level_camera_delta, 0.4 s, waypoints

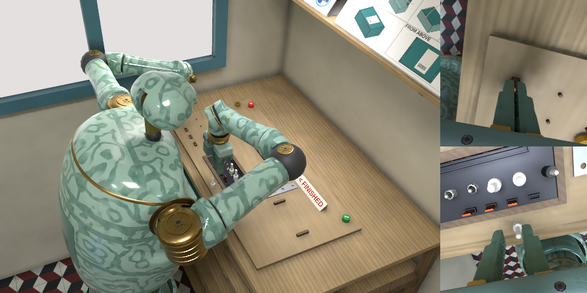R 17 994 1043, 0 100 0, 42 0 -91, 21. L -120 1047 1361, 0 100 -1, 90 0 43, 2. Base. Camera 1080, 2 65 76, 100 -2 0

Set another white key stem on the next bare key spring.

R486511490500500501500 L500499501500500500498 B500500500
